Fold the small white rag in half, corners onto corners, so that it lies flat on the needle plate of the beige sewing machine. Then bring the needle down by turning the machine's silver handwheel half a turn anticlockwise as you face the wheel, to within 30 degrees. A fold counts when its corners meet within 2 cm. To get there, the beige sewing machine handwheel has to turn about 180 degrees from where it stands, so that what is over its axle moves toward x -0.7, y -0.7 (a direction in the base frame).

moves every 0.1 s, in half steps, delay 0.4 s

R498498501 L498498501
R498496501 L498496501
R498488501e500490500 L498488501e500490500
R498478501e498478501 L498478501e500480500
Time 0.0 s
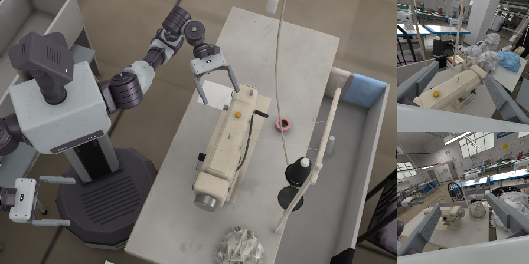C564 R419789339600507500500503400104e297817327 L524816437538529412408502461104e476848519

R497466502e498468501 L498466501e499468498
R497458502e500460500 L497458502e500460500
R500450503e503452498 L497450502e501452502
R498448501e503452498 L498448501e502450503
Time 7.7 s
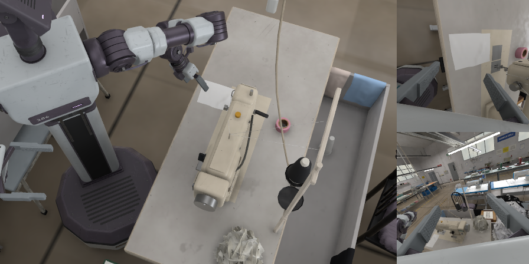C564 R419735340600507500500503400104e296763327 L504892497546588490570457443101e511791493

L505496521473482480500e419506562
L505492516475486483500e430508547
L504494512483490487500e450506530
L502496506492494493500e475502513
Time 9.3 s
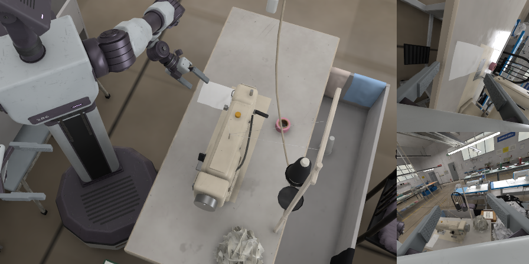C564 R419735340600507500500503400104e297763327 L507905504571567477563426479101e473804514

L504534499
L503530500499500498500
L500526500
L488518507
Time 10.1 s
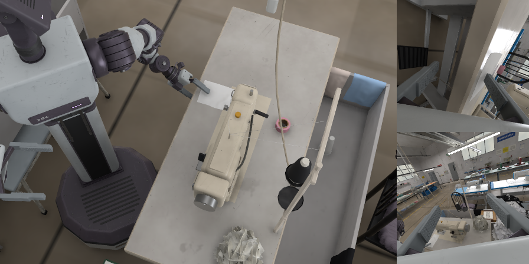C564 R419735339600507500500503400104e297763327 L509924504575561474558421480104e456824504

L466506515
L483494507
L503484500500498503485
L516480498
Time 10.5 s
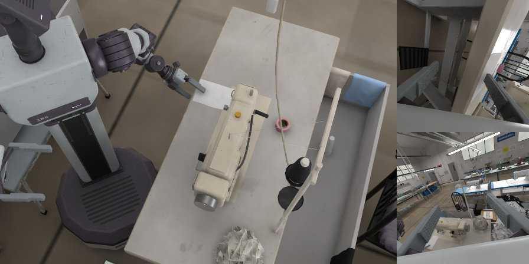C564 R418735339600507500500503400104e297763327 L502924506576560475557420480104e448826502

L515486497500500503472
L515488497
L515490494500500500473
L514490495
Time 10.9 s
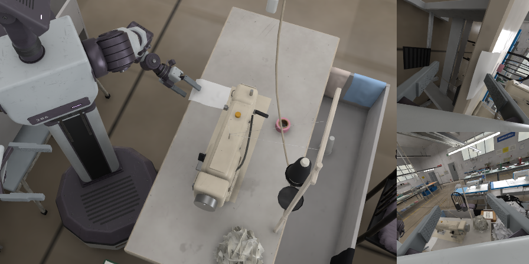C564 R418735340600507500500503400104e297763327 L500922507575561475558421481100e452822506

L514490495500502500476
L515490497
L515490497500500500478
L508488497
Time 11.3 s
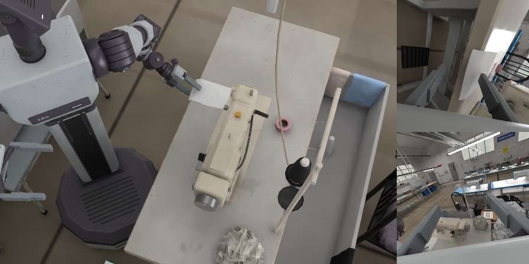C564 R419735340600507500500503400104e297763327 L503919506575561475558421481065e457819508

L502486499500500500479
L498488501
L498490501
L498492501
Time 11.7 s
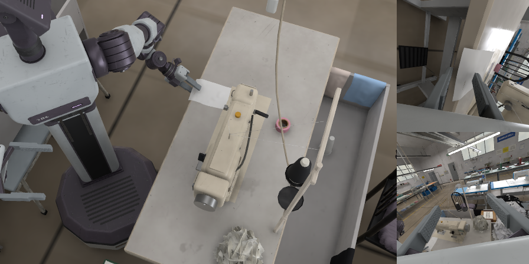C564 R419735340600507500500503400104e297763327 L506917505575562475558421480037e461816510

hold
hold
L500500500500500500480
hold
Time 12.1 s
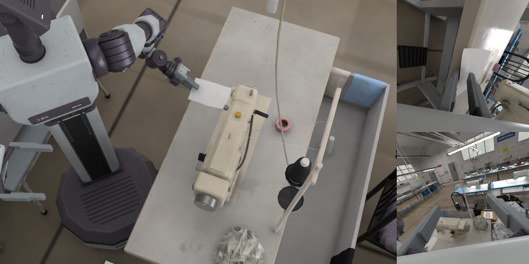C564 R419735340600507500500503400104e297763327 L506915505575562475558421480020e462814511

L500500500
hold
hold
hold
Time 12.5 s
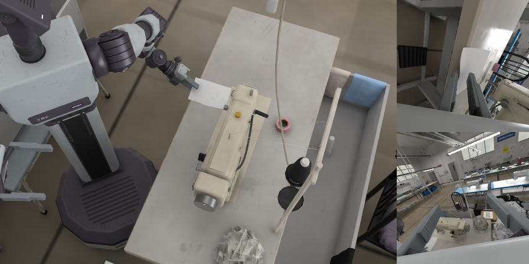C564 R419735340600507500500503400104e297763327 L506915505575562475558421480017e462814511

hold
hold
hold
hold
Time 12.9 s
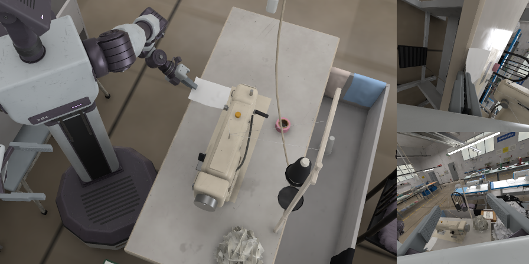C564 R419735340600507500500503400104e297763327 L506915505575562475558421480002e462814511

hold
hold
L500498500
L502490499e516492501
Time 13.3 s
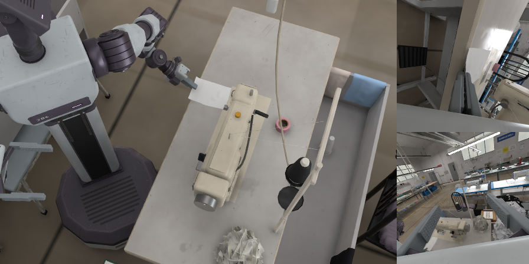C564 R419735340600507500500503400104e297763327 L506915505575562475558421480002e462814511

L504476499501500502500e532476506
L512454496502502506500
L522432493502502509500
L529424489502502509500
L535424487503502508500
L541426485503502508500
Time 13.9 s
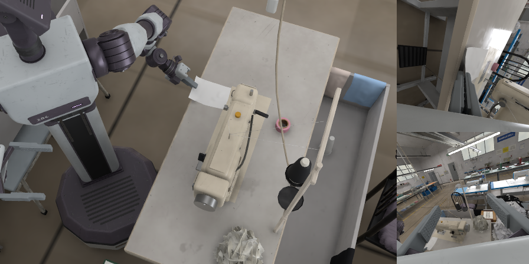C564 R419735340600507500500503400104e296763327 L507910505574563476560422479002e469809513

L545430484502502509500
L550432480500502507500
L552436479503502508500
L556444479503502508500
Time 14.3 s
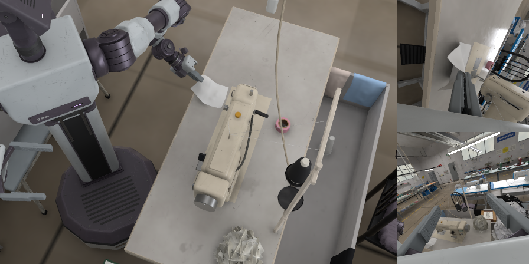C564 R419735340600507500500503400104e296763327 L514894502569568477564427477002e487792514

L559450479503502508500
L553464481503502508500
L541480485503502508500e554476438
L523492491e532488462
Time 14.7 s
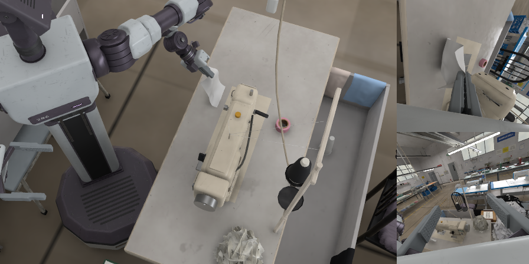C564 R419735340600507500500503400104e296763327 L525881498564573477569432475002e505778505

hold
L496498505
L495498504
hold
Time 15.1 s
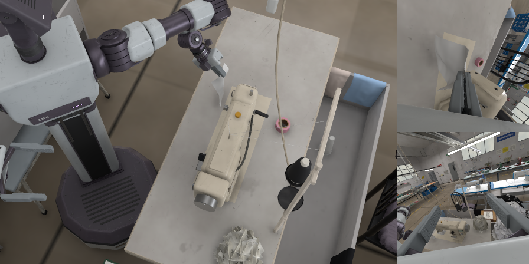C564 R419735339600507500500503400104e297763327 L534876494560576477571435473002e516772493

hold
hold
hold
hold
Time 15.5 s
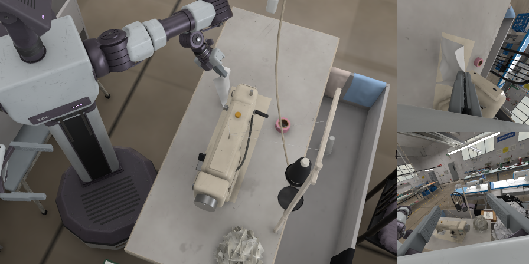C564 R419735340600507500500503400104e296763327 L534876495561576477571435473002e516772493

hold
hold
hold
hold
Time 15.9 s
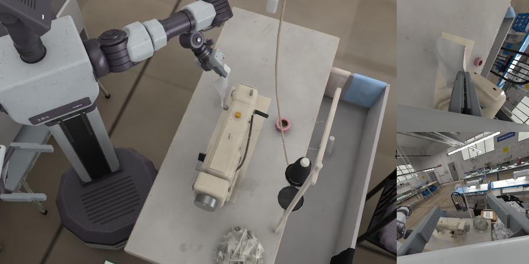C564 R419735339600507500500503400104e297763327 L534876495561576477571435473002e516772493

hold
hold
hold
hold
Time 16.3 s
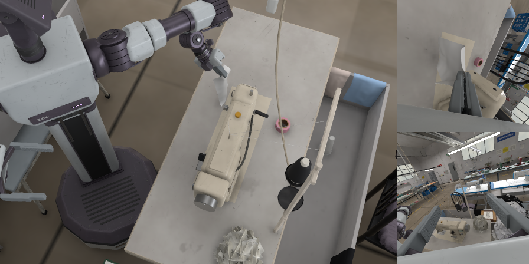C564 R419735339600507500500503400104e297763327 L534876495561576477571435473002e516772493

hold
hold
hold
hold
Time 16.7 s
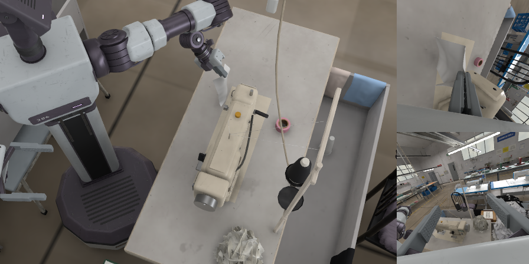C564 R419735339600507500500503400104e297763327 L534876495561576477571435473002e516772493

hold
hold
hold
hold
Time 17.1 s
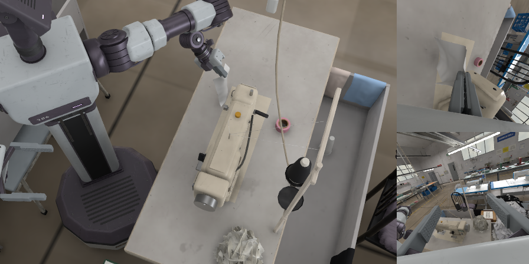C564 R419735339600507500500503400104e297763327 L534876495561576477571435473002e516772493

hold
hold
hold
hold
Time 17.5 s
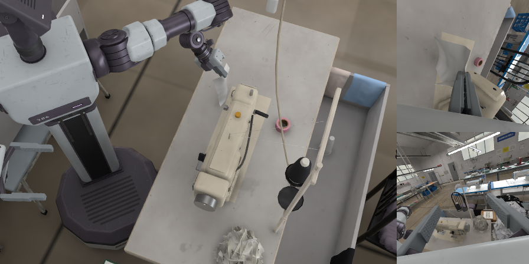C564 R419735339600507500500503400104e297763327 L534876495561576477571435473002e516772493

hold
hold
hold
hold
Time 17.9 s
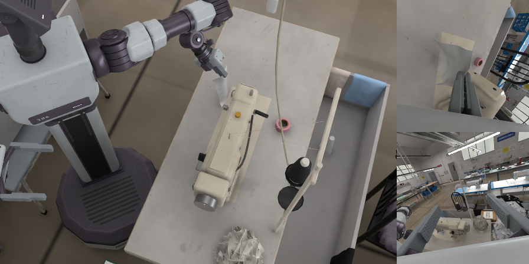C564 R419735339600507500500503400104e297763327 L534876495561576477571435473002e516772493

hold
hold
hold
L506512498
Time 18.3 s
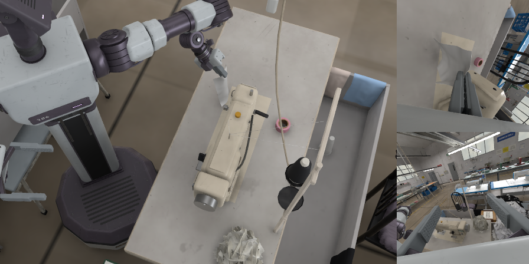C564 R419735339600507500500503400104e297763327 L534876495561576477571435473002e516772493

L518528494499500498500
L527536490e496522498
L532536489499498496500e500524493
L535536487499498496500
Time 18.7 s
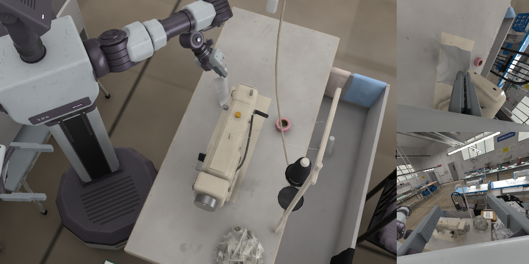C564 R419735339600507500500503400104e297763327 L535877495561576477571435473002e516773493

L533536488
L533534488499500498500
L533534488499500498500
L533538488500500497500
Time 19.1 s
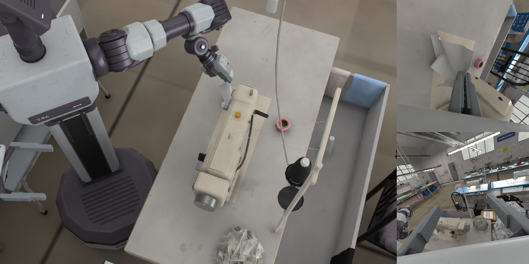C564 R419735339600507500500503400104e296763327 L542885492563574477570433474002e515778493

L531536487500500497500
L524534489498500497500
L517528493
L506516498
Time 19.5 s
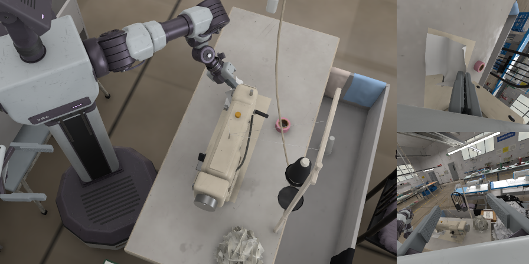C564 R419735339600507500500503400104e296763327 L549893489564573476568432474002e513782494

L502504499
hold
hold
hold
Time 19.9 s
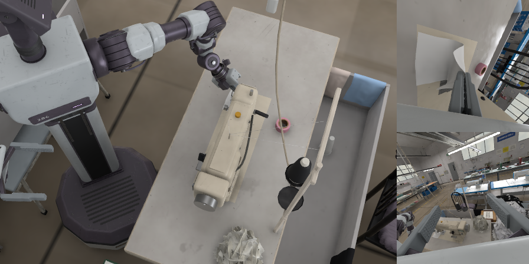C564 R419735340600507500500503400104e296763327 L554899487565572475567430475002e511788494

L497498502
L495496504
hold
hold
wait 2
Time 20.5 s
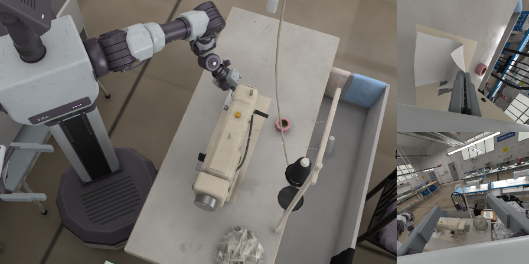C564 R419735339600507500500503400104e296763327 L553899488565572475567431475002e511788494

hold
L480496507500500497500
L463492514499500496500
L453496520498500494500
L454504519496502491500
L460522520496502491500
